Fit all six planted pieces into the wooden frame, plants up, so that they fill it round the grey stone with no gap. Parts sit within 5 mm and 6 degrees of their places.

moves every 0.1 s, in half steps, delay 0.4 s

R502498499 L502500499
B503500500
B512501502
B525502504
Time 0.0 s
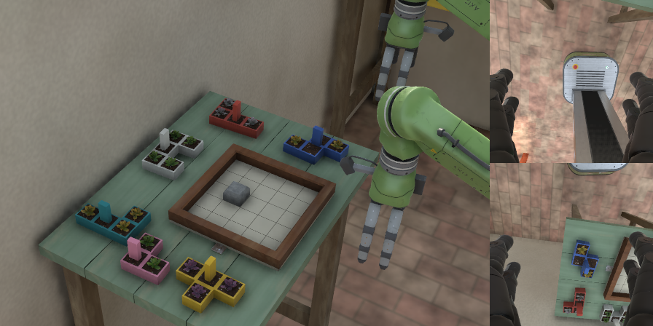C540 R583694547500600500464500407126t518426647i518574647m482574647r482426647e650659521 L565713457500600500536500593126t518574647i518426647m482426647r482574647e631671422

B537504505
R486506503 B545504506
B551505507
B554505508
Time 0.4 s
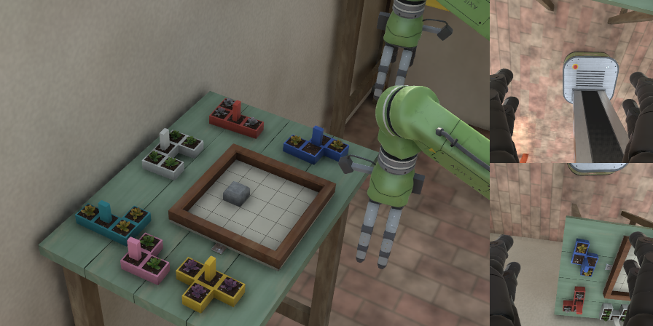C540 R580693548499600500464500407126t518426647i518574647m482574647r482426647e645659523 L562712458499600500536500593126t518574647i518426647m482426647r482574647e626671424

L502498499 B554505507
B550504507
B542504506
B533503505
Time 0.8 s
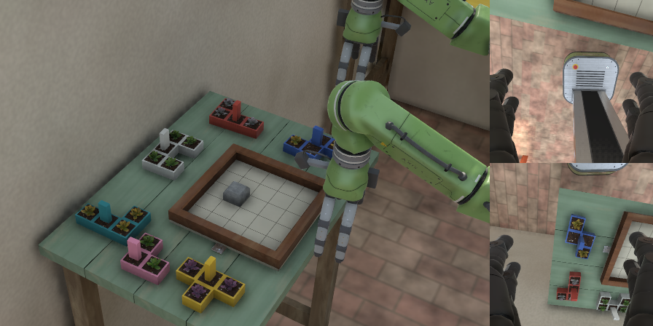C540 R556694552500600500466500406126t518426647i518574647m482574647r482426647e624659528 L541713462500600500534500594126t518574647i518426647m482426647r482574647e607671428

B522502503
B511501501
hold
hold
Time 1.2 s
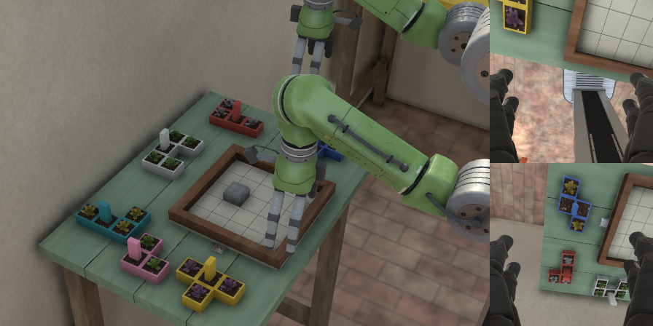C540 R537694555500600500468500405126t518426647i518574647m482574647r482426647e606658532 L523713465500600500532500595126t518574647i518426647m482426647r482574647e591671432

hold
hold
hold
hold
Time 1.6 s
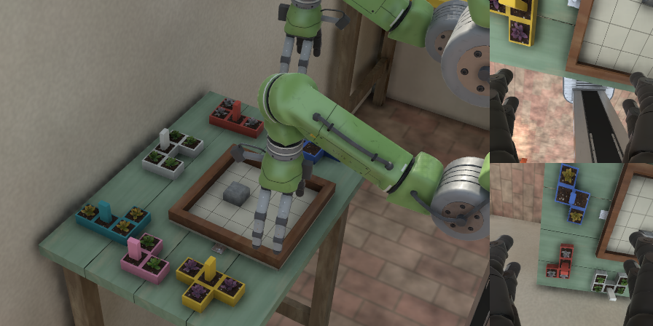C540 R535693555500600500468500405126t518426647i518574647m482574647r482426647e603658533 L521713465500600500532500595126t518574647i518426647m482426647r482574647e588671433

hold
hold
hold
R499498503500510500500t500502500i500498500m500498500r500502500 L497498497500490500500t500498500i500502500m500502500r500498500
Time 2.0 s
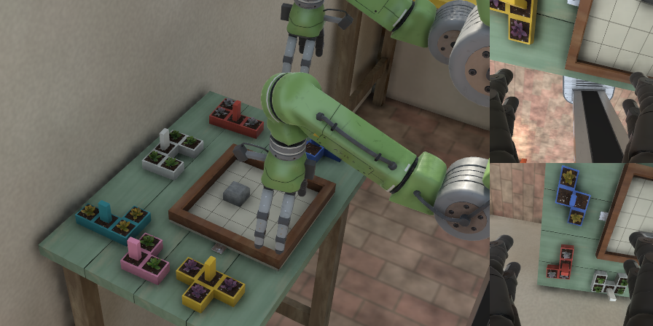C540 R535694556500600500468500405126t518426647i518574647m482574647r482426647e603659533 L521713465500600500532500595126t518574647i518426647m482426647r482574647e588671433

R488500508500522500500t500508500i500492500m500492500r500508500 L485500494500478500500t500492500i500508500m500508500r500492500
R471500521500544500500t500512500i500488500m500488500r500512500 L467500490500456500500t500488500i500512500m500512500r500488500
R457502530500566500500t500511500i500489500m500489500r500511500 L451498487500436500500t500489500i500511500m500511500r500489500e467500516
R449510535501580502500t500508499i500489499m500489499r500511499 L442498484500422500500t500491500i500511500m500511500r500489500
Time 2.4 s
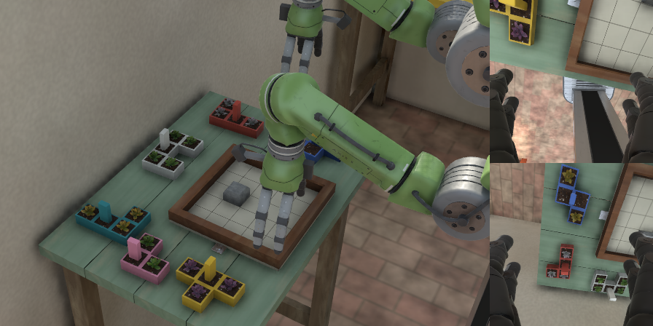C540 R535694555500600500468500405126t518426647i518574647m482574647r482426647e603659533 L521713465500600500531500595126t518574647i518426647m482426647r482574647e588671433

R445522538501588502500t500506500i500489500m500489500r500511500e445516525 L438500481501414502500t500494500i500511500m500511500r500489500e472504510
R445540538501590502500t500505500i500489500m500489500r500511500e469508515 L438502479501412502500t500496500i500511500m500511500r500489500e450506515
R447556537501590502500t500506500i500488500m500488500r500512500 L440506481500412500500t500495500i500511500m500511500r500489500
R445568538501590502500t500507500i500489500m500489500r500511500 L442520480498416501500t500493500i500511500m500511500r500489500
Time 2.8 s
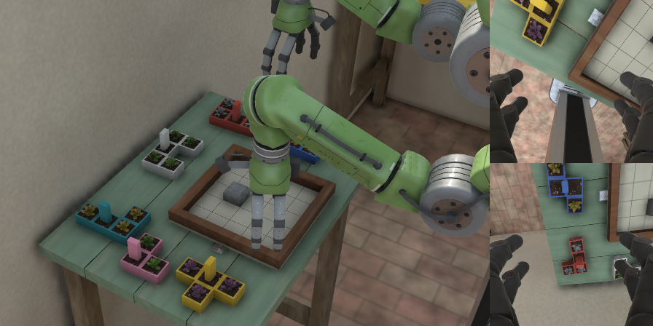C540 R526695561500600500430500429104t518440647i518560647m482560647r482440647e594660537 L511713462501600500488500599105t518560647i518440647m482440647r482560647e580672436

R444572539501590502500t500508500i500489500m500489500r500511500 L447536482498424501500t500492500i500511500m500511500r500489500
R447572537501586502500t500509500i500488500m500488500r500512500 L462536488498446501500t500492500i500512500m500512500r500488500
R454568533503578503500t500509500i500488500m500488500r500512500 L478526493501468502500t500492500i500512500m500512500r500488500
R468552524503556503500t500509500i500488500m500488500r500512500 L492514496501484502500t500491500i500512500m500512500r500488500
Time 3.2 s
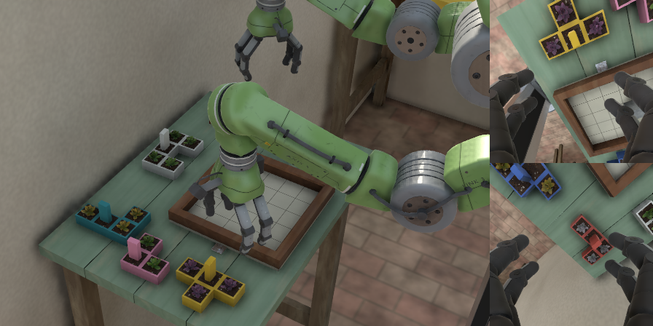C540 R515705569501600499401501486083t518447647i518546647m482546647r482454647e583664542 L498715458500600500432500573085t518554647i518453647m482453647r482547647e570674439

R483532512501534504500t500508500i500488500m500488500r500512500 Lt500491500i500512500m500512500r500488500
R496514506t500511500i500488500m500488500r500512500 Lt500490500i500512500m500512500r500488500
R503504501501504502500t500512500i500494500m500494500r500506500 Lt500488500i500506500m500506500r500494500
Rt500512500i500495500m500495500r500505500 Lt500488500i500506500m500506500r500494500
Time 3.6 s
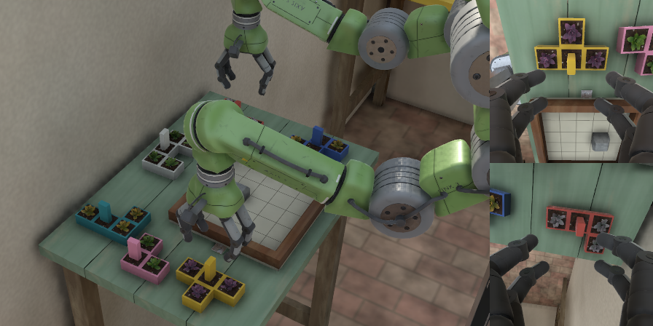C540 R504719576501600500408501539059t518458647i518533647m482533647r482467647e574671546 L492722457501600500414500551061t518543647i518466647m482466647r482534647e565678439

Rt500512500 Lt500487500
Rt500507498i500486496m500486496r500514496 Lt500496499i500509498m500509498r500491498
Rt500502500i500499500m500499500r500501500 Lt500486495i500523491m500523491r500477491
R502500499t500504500i500498500m500498500r500502500 Lt500497499i500503499m500503499r500497499
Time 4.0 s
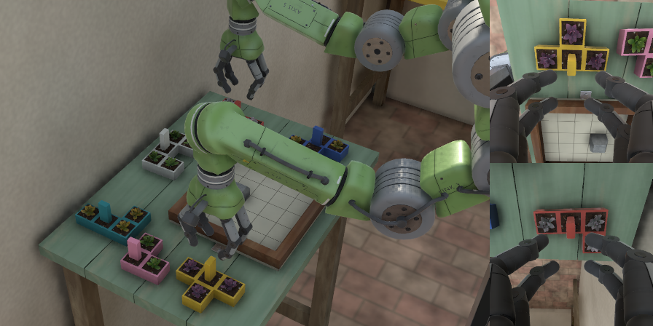C540 R504721577500600500411500545036t518471647i518523647m482523647r482477647e574672547 L492721457500600500414500551038t518530647i518476647m482476647r482524647e565678440

R504510499t500503501i500498502m500498502r500502502 Lt500498501i500494502m500494502r500506502
R504522499t500504501i500496501m500496501r500504501
R504536499t500505500i500495500m500495500r500505500
R503540501t500505500i500494500m500494500r500506500
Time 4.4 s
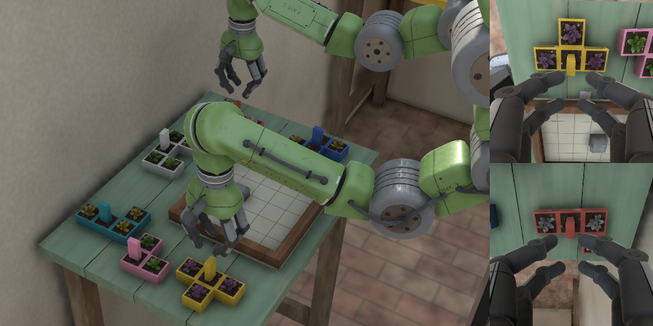C540 R503722577500600500411500545024t518478646i518518646m482518646r482482646e574672547 L492722457500600500414500551010t518517644i518492642m482492642r482508642e565678440

R503536501t500506500i500494500m500494500r500506500
R502524499t500505500i500499500m500495500r500505500
R502512499t500501500m500494500r500506500
Rt500505498i500493497m500494498r500506498
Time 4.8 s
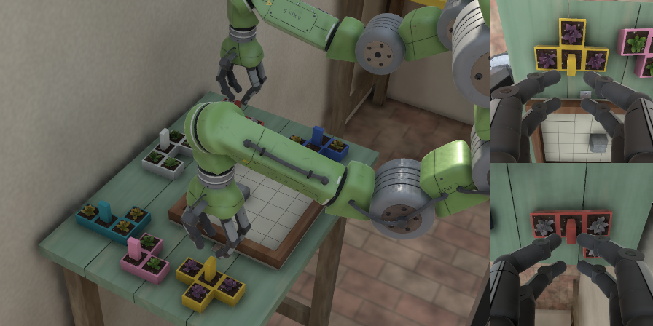C540 R504728577500600500411500545013t518484647i518513647m482513647r482487647e574674546 L492721457500600500414500551025t518521647i518480647m482480647r482520647e565678440

Rt500511495i500481492m500486493r500514493
Rt500516492i500473487m500479487r500521487
Rt500517492i500474486m500478487r500522487
Rt500518492
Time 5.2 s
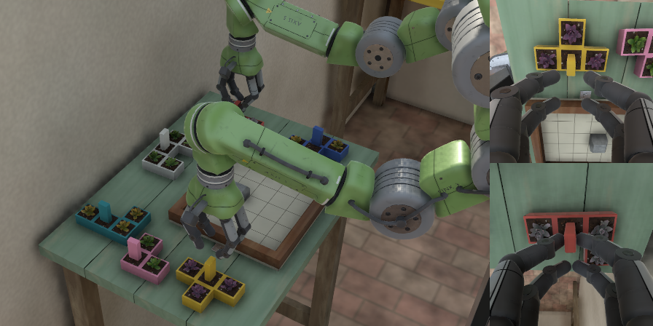C540 R504732577500600500411500545010t518487647i518512647m482507647r482493647e574675546 L492721457500600500414500551025t518521647i518479647m482479647r482521647e565678440

Ri500475487
hold
Rt500517492
hold
hold
hold
R504498499
R504496499
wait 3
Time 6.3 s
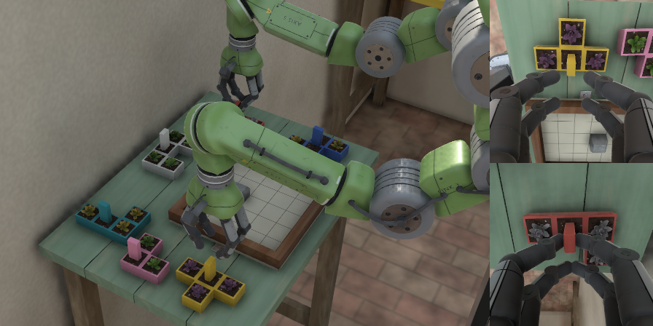C540 R504732577500600500411500545006t518488646i518510646m482505645r482495645e575675546 L492721457500600500414500551025t518521647i518479647m482479647r482521647e565678440

R504482492500492500500
R507462483500480500500
R514438468500458500500
R522426452502436499500
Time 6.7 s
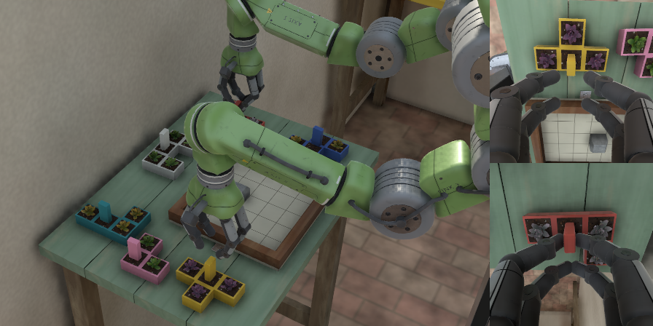C540 R504732577500600500411500545006t518488646i518510646m482505645r482495645e575675546 L492721457500600500414500551025t518521647i518479647m482479647r482521647e565678440

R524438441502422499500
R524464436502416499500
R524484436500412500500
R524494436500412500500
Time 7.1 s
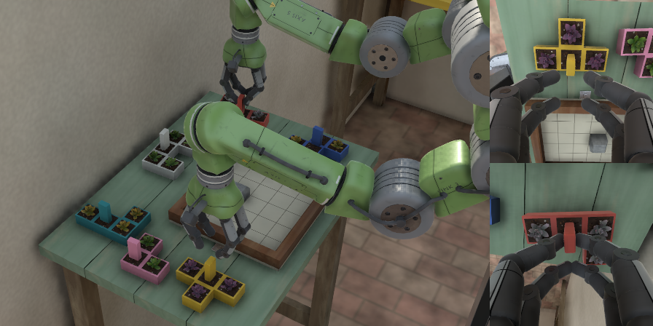C540 R506721571500600501402499518006t518488646i518510647m482505645r482495645e577673543 L492722457500600500414500551025t518521647i518479647m482479647r482521647e565678440

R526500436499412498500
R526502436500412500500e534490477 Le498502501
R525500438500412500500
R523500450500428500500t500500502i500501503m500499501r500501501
